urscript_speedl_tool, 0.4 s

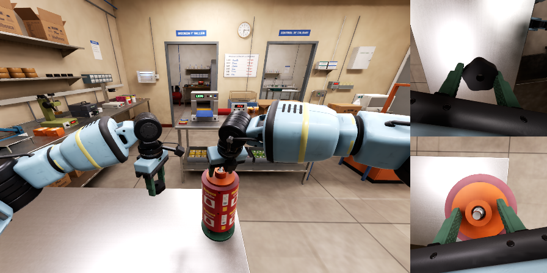R 54 316 420, -10 91 40, 97 0 25, 60. L -159 345 381, 0 100 0, -22 0 -97, 50. Base. Camera 591, 0 40 92, 100 0 0

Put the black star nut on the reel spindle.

speedl(in_tool([0.009, 0.001, -0.077, 0.00, 0.00, 0.00]), a=5) # right
rq_move(115) # right
speedl(in_tool([0.030, -0.044, -0.055, 0.01, 0.17, -0.08]), a=5) # left
rq_move(163) # left
set_base([0.000, 0.000, 0.000])
